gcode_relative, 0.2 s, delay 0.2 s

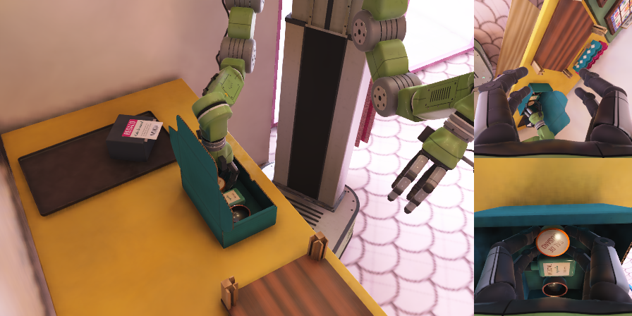R 452 -56 22, 0 0 -100, -88 47 0, 36, tips 19 -26 146, 18 26 146, -18 26 146, -18 -27 146. L 449 397 251, 52 -29 -81, 85 8 52, 80, tips 18 48 147, 18 -47 147, -18 -47 147, -18 47 147. Base. Camera 1124 437 922, -61 -39 -69, -53 85 0

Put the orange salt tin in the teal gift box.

T1 G91 G1 X0.0 Y0.0 Z0.0 A0.0 B0.0 C0.0 S41.9
T1 M100 (thumb) 0.2 -2.1 0.3
T1 M100 (index) 0.0 3.0 0.5
T1 M100 (middle) 0.0 3.0 0.5
T1 M100 (ring) 0.0 -3.0 0.5
T2 G91 G1 X0.0 Y0.0 Z0.0 A0.0 B0.0 C0.0 S79.7
